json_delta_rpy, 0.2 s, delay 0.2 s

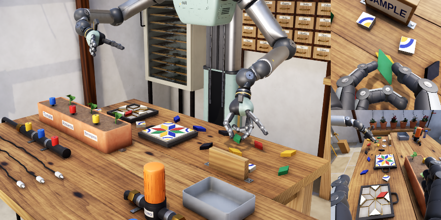R 552 -141 317, 6 95 -32, 100 -4 7, 126, tips 0 -75 145, 23 74 147, 0 74 147, -23 74 147. L 486 562 65, 56 30 -77, 46 -89 -1, 22, tips 0 19 145, 23 -103 128, 0 -21 147, -23 22 98. Base. Camera 1635 1422 646, -64 -70 -32, -73 68 -2

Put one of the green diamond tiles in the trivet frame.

{"left": {"position": {"x": -2.9, "y": -46.8, "z": 1.7}, "rotation": {"roll": -0.2, "pitch": 0.0, "yaw": -1.6}, "grip": 0.06}}
